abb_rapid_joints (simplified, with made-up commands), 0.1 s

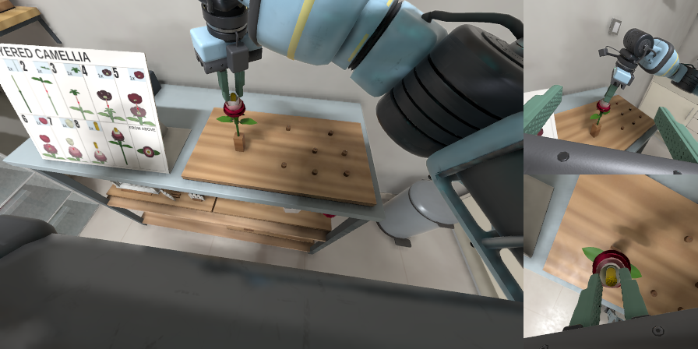R joints 129 -11 -73 57 -98 98 29, 563 122 214, 12 10 -99, 61 -79 -1, 22. L joints 33 55 51 127 -60 69 -15, 395 368 367, 64 -77 -7, -76 -64 7, 110. Torso joints 321. Base. Camera 210 9 447, 53 7 -85, 13 -99 0
T_ROB_R: MoveAbsJ [128.6,-10.9,-73.0,56.5,-98.3,98.2,28.9], v10, fine, tool0;
T_ROB_R: g_MoveTo 22.0;
T_ROB_L: MoveAbsJ [32.8,54.8,51.3,126.6,-60.3,69.0,-15.0], v10, fine, tool0;
T_ROB_L: g_MoveTo 110.0;
Set_torso [320.7];
Set_base [0.0,0.0,0.0];

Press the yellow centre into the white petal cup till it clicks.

T_ROB_R: g_MoveTo 18.0;
